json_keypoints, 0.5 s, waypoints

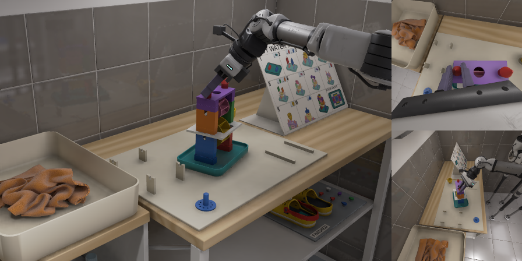R 709 259 225, 58 23 -78, 37 -93 1, 20. Base. Camera 28 1183 590, 57 -73 -38, -78 -62 2
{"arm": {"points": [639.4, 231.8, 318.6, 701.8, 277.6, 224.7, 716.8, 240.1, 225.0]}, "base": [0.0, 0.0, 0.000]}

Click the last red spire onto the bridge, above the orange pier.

{"arm": {"points": [642.7, 233.3, 316.3, 706.4, 268.6, 220.4, 713.9, 250.0, 220.6]}, "base": [0.0, 0.1, 0.000]}
